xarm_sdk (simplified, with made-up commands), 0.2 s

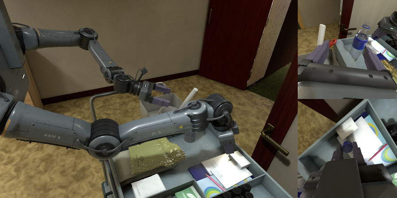R 770 -333 1069, 38 -7 -92, -39 -92 -9, 29. L 640 -49 1143, 87 -43 -25, -44 -90 0, 94. Base. Camera 322 -728 1631, 27 79 -56, 95 -32 0
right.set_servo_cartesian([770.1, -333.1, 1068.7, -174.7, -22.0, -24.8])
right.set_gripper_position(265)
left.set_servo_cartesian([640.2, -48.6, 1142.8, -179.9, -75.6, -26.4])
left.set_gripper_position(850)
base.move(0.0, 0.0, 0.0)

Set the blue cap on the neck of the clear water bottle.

right.set_servo_cartesian([776.9, -317.7, 1069.0, -174.7, -22.0, -23.5])
right.set_gripper_position(176)
left.set_servo_cartesian([640.0, -48.9, 1142.7, -180.1, -75.6, -26.3])
base.move(0.0, 0.0, -1.1)
